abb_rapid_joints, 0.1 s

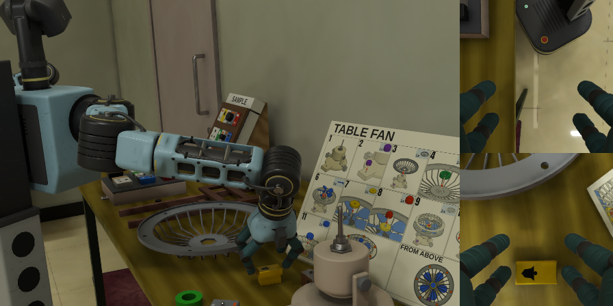R joints 86 140 -99 81 121 -90 -23, 66 -626 47, 30 36 -88, 77 -64 0, 52, tips 19 -33 131, 19 35 131, -19 34 131, -19 -35 131. L joints 132 93 -114 134 116 -101 15, 293 284 151, -13 -22 -97, -87 50 0, 78, tips 19 47 131, 19 -47 131, -19 -47 131, -19 47 131. Torso joints 597. Base. Camera -727 -1148 481, 78 58 -23, 59 -81 -6
T_ROB_R: MoveAbsJ [85.8,140.5,-98.7,80.9,121.1,-90.0,-23.1], vmax, fine, tool0;
T_ROB_R: g_MoveTo 51.9;
T_ROB_R: Set_thumb [18.6,-33.2,131.5];
T_ROB_R: Set_index [18.6,34.9,131.4];
T_ROB_R: Set_middle [-18.6,34.1,131.4];
T_ROB_R: Set_ring [-18.6,-34.6,131.4];
T_ROB_L: MoveAbsJ [131.5,93.4,-113.9,133.8,115.7,-100.5,15.5], vmax, fine, tool0;
T_ROB_L: g_MoveTo 78.0;
T_ROB_L: Set_thumb [19.0,47.4,131.1];
T_ROB_L: Set_index [18.6,-46.8,130.9];
T_ROB_L: Set_middle [-18.6,-47.3,131.0];
T_ROB_L: Set_ring [-18.6,46.9,131.3];
Set_torso [597.5];
Set_base [0.0,0.0,0.0];

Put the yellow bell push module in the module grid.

T_ROB_R: MoveAbsJ [86.1,140.5,-99.2,81.0,120.9,-89.5,-23.2], vmax, fine, tool0;
T_ROB_R: g_MoveTo 40.1;
T_ROB_R: Set_thumb [18.6,-28.2,130.5];
T_ROB_R: Set_index [18.6,26.9,130.4];
T_ROB_R: Set_middle [-18.6,26.1,130.4];
T_ROB_R: Set_ring [-18.6,-26.6,130.4];
T_ROB_L: g_MoveTo 78.4;
T_ROB_L: Set_thumb [19.0,47.5,131.1];
T_ROB_L: Set_index [18.6,-47.1,130.9];
T_ROB_L: Set_middle [-18.6,-47.4,131.1];
T_ROB_L: Set_ring [-18.6,46.3,131.3];
